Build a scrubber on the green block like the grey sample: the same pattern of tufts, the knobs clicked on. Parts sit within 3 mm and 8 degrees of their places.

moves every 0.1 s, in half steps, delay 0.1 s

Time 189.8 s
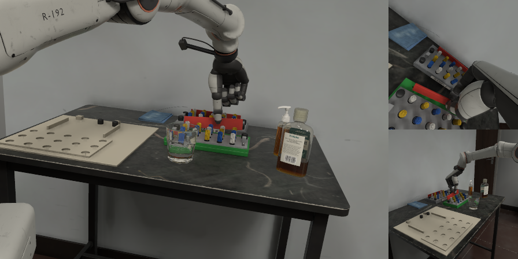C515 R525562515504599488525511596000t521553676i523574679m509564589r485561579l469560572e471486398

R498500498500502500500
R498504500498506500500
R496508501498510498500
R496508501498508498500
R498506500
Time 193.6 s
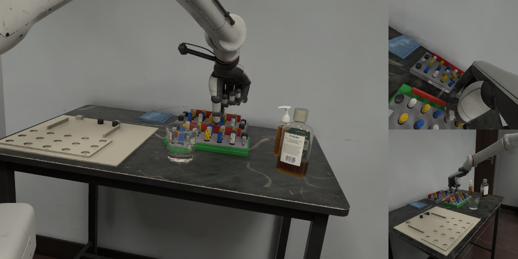C515 R524562514501600506529494596005t522547676i523586678m509561605r486558592l469556581e470471390

R490484501t500492501i499508500l500500503
R480472501t500490500i499510500
R453472504500494498500
R426484506499486494500l501499501
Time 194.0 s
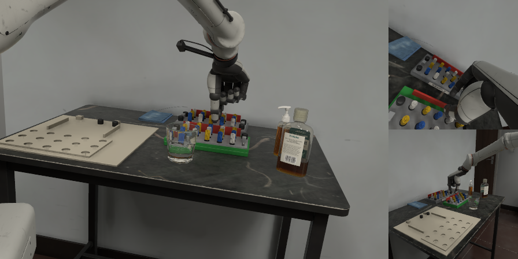C515 R521558515501600507529493596017t521539677i522594678m509562606r486557594l469556584e468468389

R402492511499478490500
R393496512499474490500
R393498512497474490500
R393498512497474490500
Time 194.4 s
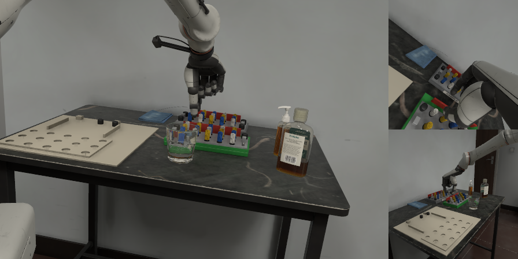C515 R504557517506600507514493599020t521537676i522596678m509562606r486557594l470555585e461463389

R390498509499474492500
R392496509499474492500
R391498511499472492500
R393498512499474490500
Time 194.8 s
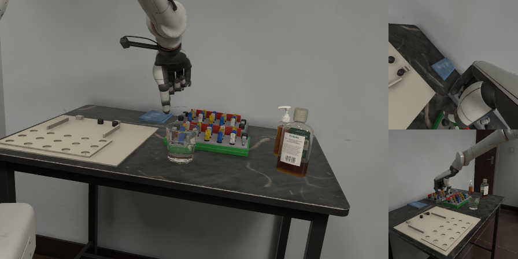C515 R478557520514599507492494599021t521537676i522596678m509562606r486557594l470555585e450458389

R393498512499474492500
R392498509499474492500
R394500510499474492500
R393498512499474492500
